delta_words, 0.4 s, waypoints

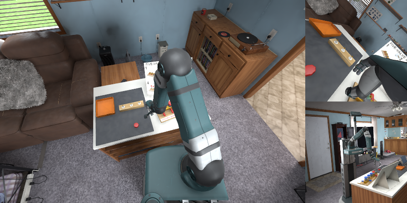R -20 803 456, 0 100 -1, -39 0 92, 50, tips 15 15 124, 23 79 125, 7 79 125. Base. Head 0 56. Camera 1744, 0 83 56, 100 0 0

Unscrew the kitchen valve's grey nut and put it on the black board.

R right 98 down 1 away 62 cw 13 close 1t500500500i500500500m500500500 B500500500 E499500
